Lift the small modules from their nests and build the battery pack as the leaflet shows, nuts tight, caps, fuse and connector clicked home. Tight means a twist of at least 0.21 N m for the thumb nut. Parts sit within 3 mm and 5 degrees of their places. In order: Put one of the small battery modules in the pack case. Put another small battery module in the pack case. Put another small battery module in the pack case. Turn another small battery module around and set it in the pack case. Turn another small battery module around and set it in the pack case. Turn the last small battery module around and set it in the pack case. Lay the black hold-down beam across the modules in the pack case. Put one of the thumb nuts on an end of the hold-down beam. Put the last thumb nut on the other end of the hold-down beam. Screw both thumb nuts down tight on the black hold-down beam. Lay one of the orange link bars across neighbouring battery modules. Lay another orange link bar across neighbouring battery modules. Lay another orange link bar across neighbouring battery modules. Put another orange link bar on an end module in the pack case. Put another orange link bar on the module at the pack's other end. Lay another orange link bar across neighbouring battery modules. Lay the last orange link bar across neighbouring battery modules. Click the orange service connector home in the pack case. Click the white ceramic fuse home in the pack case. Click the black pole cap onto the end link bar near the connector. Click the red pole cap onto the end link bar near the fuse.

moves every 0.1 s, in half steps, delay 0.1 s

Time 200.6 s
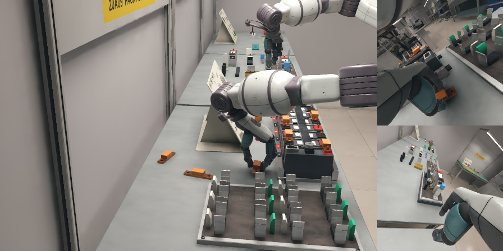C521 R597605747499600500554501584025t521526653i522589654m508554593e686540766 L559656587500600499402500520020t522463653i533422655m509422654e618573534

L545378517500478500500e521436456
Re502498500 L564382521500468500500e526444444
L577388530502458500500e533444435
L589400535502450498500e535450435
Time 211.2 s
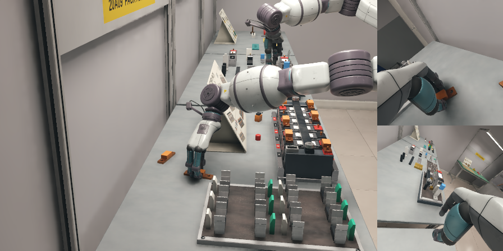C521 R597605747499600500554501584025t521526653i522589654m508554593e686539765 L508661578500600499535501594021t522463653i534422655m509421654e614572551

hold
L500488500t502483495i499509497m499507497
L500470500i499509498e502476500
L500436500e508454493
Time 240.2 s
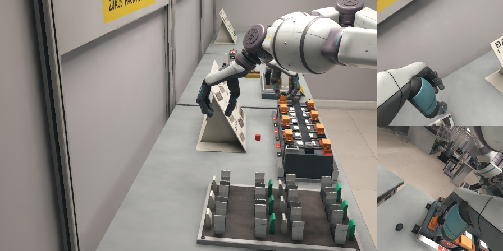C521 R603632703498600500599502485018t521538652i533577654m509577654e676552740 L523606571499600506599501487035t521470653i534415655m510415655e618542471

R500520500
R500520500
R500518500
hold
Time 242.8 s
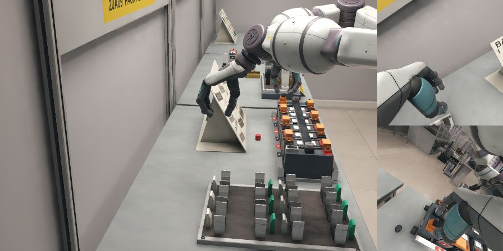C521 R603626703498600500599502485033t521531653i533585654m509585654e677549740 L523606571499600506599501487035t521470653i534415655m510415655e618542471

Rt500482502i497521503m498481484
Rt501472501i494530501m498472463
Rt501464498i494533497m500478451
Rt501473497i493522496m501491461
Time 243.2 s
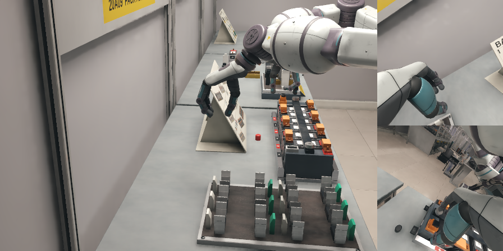C521 R603626703498600500599502485065t522502655i528618656m507556615e677549740 L523606571499600506599501487035t521470653i534415655m510415655e618542471

Ri494512497m501497482
Rm501499493
Rm500500496
Rm500501497
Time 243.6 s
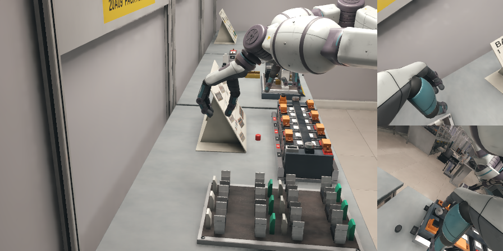C521 R603626703498600500599502485083t522487652i522628653m508554594e677549740 L523606571499600506599501487035t521470653i534415655m510415655e618542471

hold
hold
Rt499499500
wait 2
R495476510502510500500t500504501i500498501
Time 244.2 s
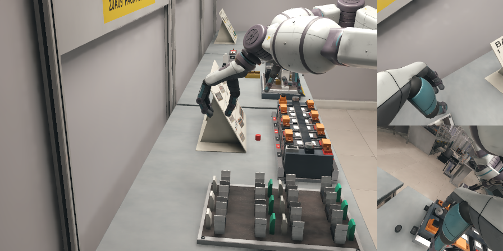C521 R603626703498600500599502485085t521486652i522628653m508554593e677549740 L523606571499600506599501487035t521470653i534415655m510415655e618542471

R486454523502522498500t500507502i500495502
R472438545506546498500t500510501i500492501
R457438566510568495500t500510501i500490501e495482492
R446442575509582493500t500509500i499491499e489484489
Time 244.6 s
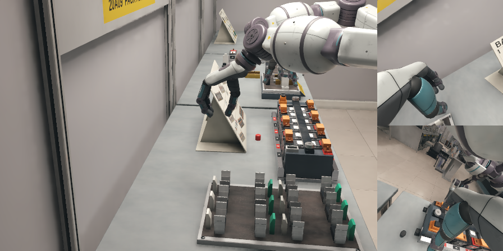C521 R597614712500600504589502455069t521496654i522618656m508554593e677547739 L523606571499600506599501487035t521470653i534415655m510415655e618542471

R440450575509584493500e479490486
R438462571509584491500t500504498i500494499e473506486
R433466566507586491500t500506499i500493500e469518489
R433472562505586490500t500509500i500490500
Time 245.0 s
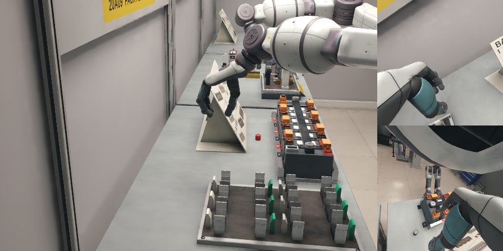C521 R585604727511599506546500411056t522505653i521608655m508554593e671547736 L523606571499600505599501487035t521470653i534415655m510415655e618542471

R431478558505584490500t500510500i500490500
R426484552503584490500t500511500i500489500
R424490548501586490500t500511500i500495500
R421496545499586490500t500508500i500495500
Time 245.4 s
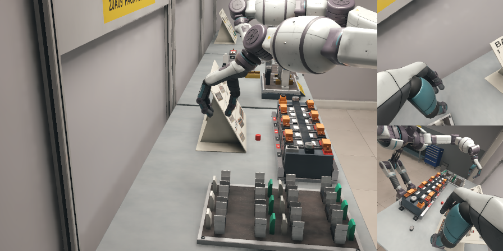C521 R570600738521598496486499401037t522518653i521596655m508554593e661551731 L523606571499600505599501487035t521470653i534415655m510415655e618542471

R421504539497586490500i501493500m500500499
R419516535495584490500t500498500i500499500m501500500
R420530531495582492500t500501500i500499500
R430554522496570494500i500501500m500500501
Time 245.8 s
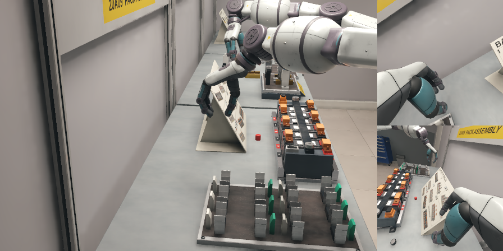C521 R553602744522595479431500427033t522520653i522593655m509554593e654557727 L523606571499600505599501487035t521470653i534415655m510415655e618542471

R445576515496556498500
R467604509498534500500
R486622505
R498634500
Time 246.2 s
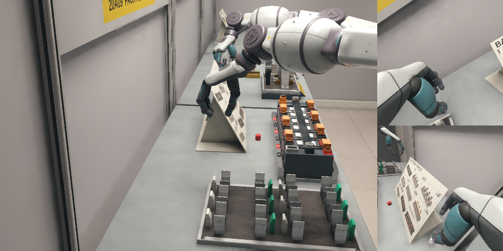C521 R545621746518594471414500448031t522522653i522593655m509554593e655565729 L523606571499600506599502487035t521470653i534415655m510415655e618542471

R500628500
R500602500500500502500
R500568500
R500534498
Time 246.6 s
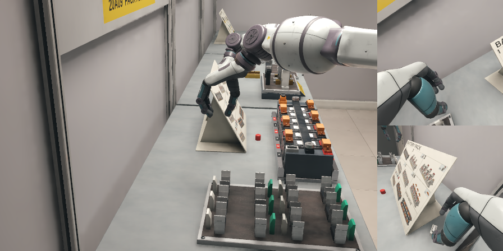C521 R545643746517594470414499448031t522522653i522593655m509554593e654576730 L523606571499600505599501487035t521470653i534415655m510415655e618542471

hold
hold
hold
R504516496t500501500i500498500
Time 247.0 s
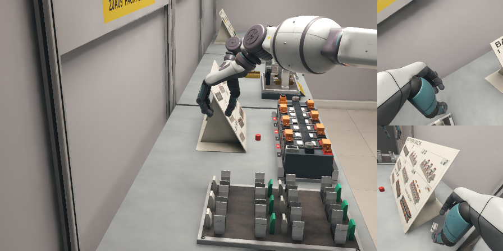C521 R545644746517594471414499448031t522522653i522593655m509554593e654577730 L523606571499600506599501487035t521470653i534415655m510415655e618542471

R505532490500502500500i500499500
R505542490t500507499i500493499m500500498
R503544492t500501500i500499500m500500499
R504544496t500501500i500498500
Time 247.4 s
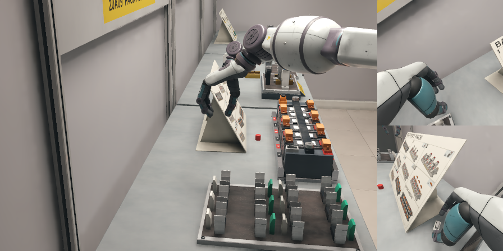C521 R546652744517594471414499449025t522526653i522589654m509554592e656579731 L523606571499600506599501487035t521470653i534415655m510415655e618542471

R502538498t500507499i501492499m500500498
R500522500t500500501i500499500m500500501
R500510500t500502501i500499501
Rt500503501i500498501
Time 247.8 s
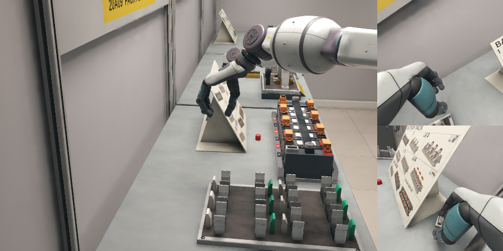C521 R546657744517594470414499449023t521527653i522587655m509554592e656582731 L523606571499600506599501487035t521470653i534415655m510415655e618542471

Rt500505500
Rt500506500i501494500
Rt500506500i501494500
Ri501494500
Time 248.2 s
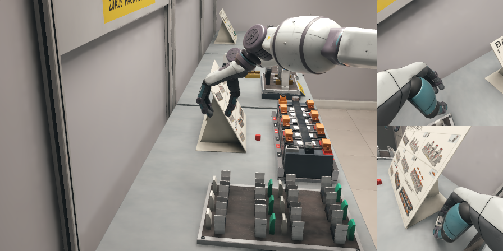C521 R546657744517594471414499449014t522534654i523582655m509554593e656582731 L523606571499600506599501487035t521470653i534415655m510415655e618542471

Rt500506498i501493498m500500499
Rt501518494i502482494m500500497
Rt502528490i504472489m500499496
R500496500t503530490i505472489m500500496
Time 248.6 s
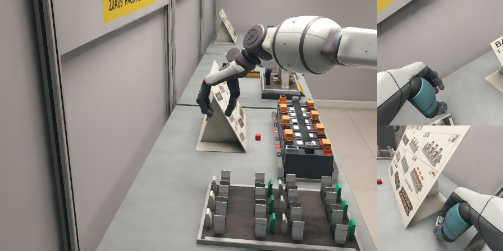C521 R546657744517594471414499449011t521535653i523579655m509554590e656582731 L523606571499600506599501487035t521470653i534415655m510415655e618542471

R500472500t504530490i505471489m500500496
R500442500m500500496
R500404500m500500496
R502378498m500500496e513430507
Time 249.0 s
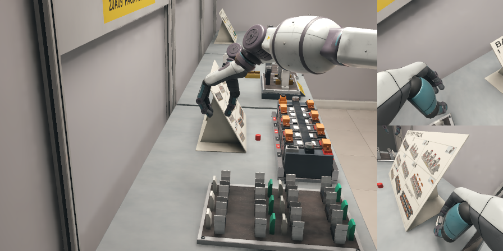C521 R546646744517594471414499449011t521535653i523579654m509554585e658576733 L523606571499600506599501487035t521470653i534415655m510415655e618542471

R500360498e512428503
R500360498m500500496e510434497
R500374500
R500390498500498500500
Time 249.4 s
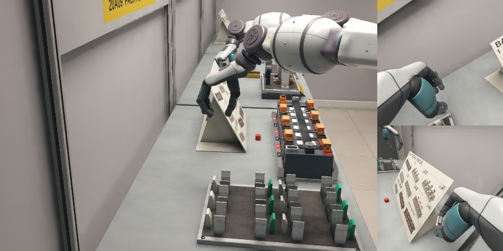C521 R546618743516594471414499449011t521535653i523579654m509554580e660562733 L523606571499600506599501487035t521470653i534415655m510415655e618542471

R511420489500486500500m500502498
R522442474500470498500
R542466452500446498500
R556478431500424498500
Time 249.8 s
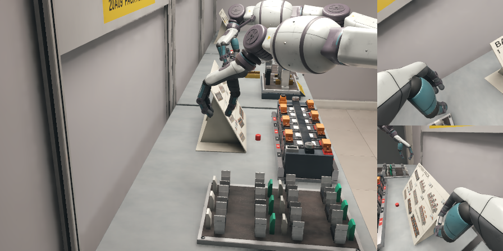C521 R552604738522594475427499432012t521535653i523579654m509556578e659557731 L523606571499600506599501487035t521470653i534415655m510415655e618542471

R566488422500414498500
R565492416500410498500e478486480
R565498414500408496500e482480477
R563502412500408496500e480478480
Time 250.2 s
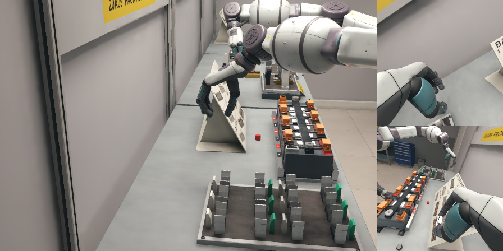C521 R566603723531595495481501402012t521535653i523579654m509556578e656553728 L523606571499600505599501487035t521470653i534415655m510415655e618542471

R559502413500410496500
R559504413500410496500
R557504411498410496500
R555508409498410496500e488468479
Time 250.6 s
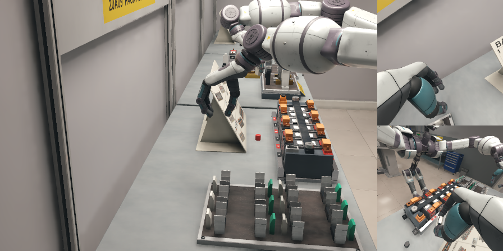C521 R578603706528595516545502411012t521535653i523579654m509556578e656549726 L523606571499600506599501487035t521470653i534415655m510415655e618542471

R551510409500410496500e485448467
R549508408500410496500e485440461
R546508406500410496500e485450463
R545510408500410498500e485460467
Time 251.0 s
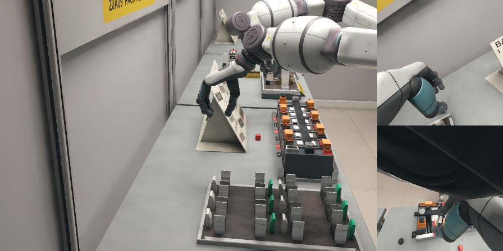C521 R588605687513594531590502456012t521535653i523579654m509556578e653538719 L523606571499600506599501487035t521470653i534415655m510415655e618542471

R541512410500410498500e485468469
R537514409500410498500t506530490e481476467
R533512409500412498500e481478467
R531512409500412498500e481480467
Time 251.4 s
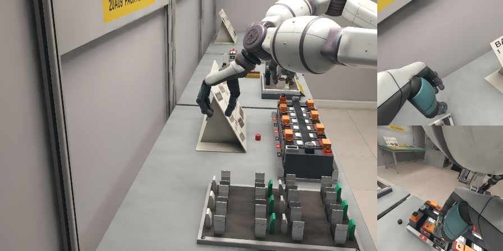C521 R594608669491594534598501521012t522535653i523579654m509556578e650532713 L523606571499600505599501487035t521470653i534415655m510415655e618542471

R526512407500412498500e479482466
R522514408500412498500e482466455
R514514408498412500500e488452447
R510514409498412500500e490460455
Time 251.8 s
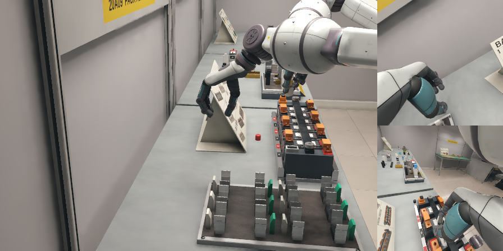C521 R598611649473594523565500576012t522535653i523579654m509556578e647525704 L523606571499600506599501487035t521470653i534415655m510415655e618542471

R508516407498412500500e487480467
R502516407498412500500e488492477
R496516406498412500500e488498481
R490518404498412500500e485516493
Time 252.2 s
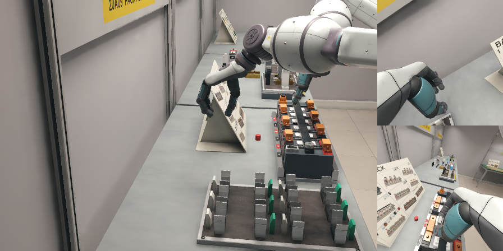C521 R598614628465594503506499600012t522535653i523579654m509556578e643522697 L523606571499600506599501487035t521470653i534415655m510415655e618542471

R484518403498412500500e486524503
R480520401498412500500e489526507
R474520400496410502500e495522510
R467520398496410502500e495526514
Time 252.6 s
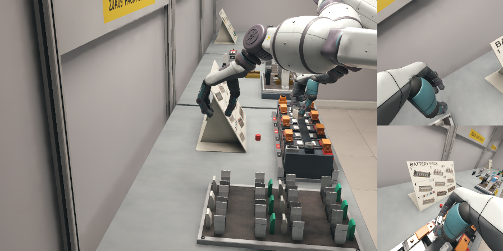C521 R595619606471594482444499583012t523535653i523579654m509556578e640526696 L523606571499600506599501487035t521470653i534415655m510415655e618542471

R461522397496410500500e493532517
R457524395496412500500e487542513
R454526403494420500500t503530490e485544511
R457526417494434500500e482540505
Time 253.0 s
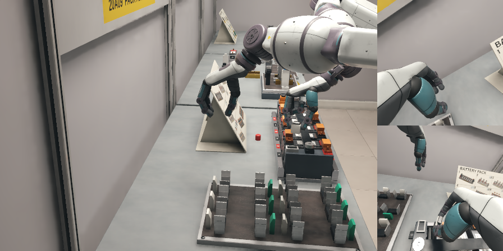C521 R587624583488595470406499534012t523535653i523579654m509556578e637532696 L523606571499600505599501487035t521470653i534415655m510415655e618542471

R470528448494458500500e487534507
R484526477494480500500
R494518497
hold
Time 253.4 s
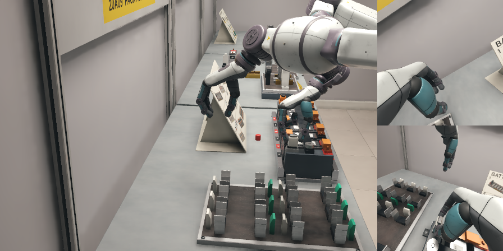C521 R584629576495594467401499514012t522535653i523579654m509556578e634537696 L523606571499600506599501487035t521470653i534415655m510415655e618542471

hold
hold
hold
hold
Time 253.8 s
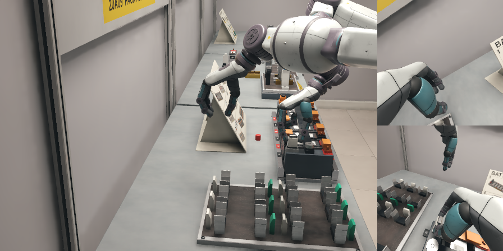C521 R584629576494594466401499515012t522535653i523579654m509556578e634538697 L523606571499600506599501487035t521470653i534415655m510415655e618542471

R498500500
R498500500
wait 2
R500500500498500500500
R500502502496500500500
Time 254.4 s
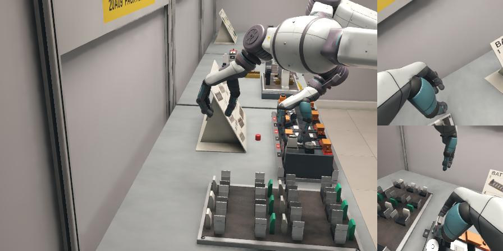C521 R583629576494594466401499515012t522535653i523579654m509556578e634538697 L523606571499600506599501487035t521470653i534415655m510415655e618542471

R500502502494500500500
R502502502492500499500
R502502502492500499500
R500502502492500499500
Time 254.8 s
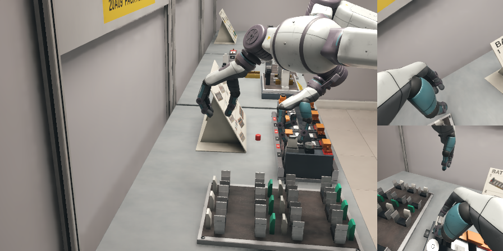C521 R584629576495592461401501515012t522535653i523579654m509556578e635541700 L523606571499600506599501487035t521470653i534415655m510415655e618542471

R500504502
R500508500
R500512500498500500500
R500512500
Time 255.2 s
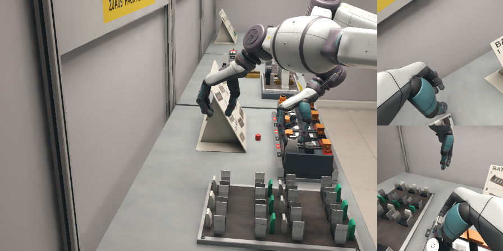C521 R584630576495591459401501515012t522535653i523579654m509556578e635544702 L523606571499600506599501487035t521470653i534415655m510415655e618542471

R500512500
R500514498
R500514498
R500518498
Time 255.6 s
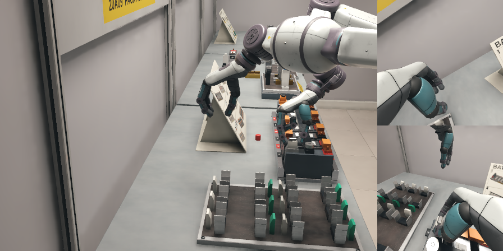C521 R584632576495591458401501515012t522535653i523579654m509556578e635545702 L523606571499600506599501487035t521470653i534415655m510415655e618542471

R500520498
R500522498
R500518498
hold
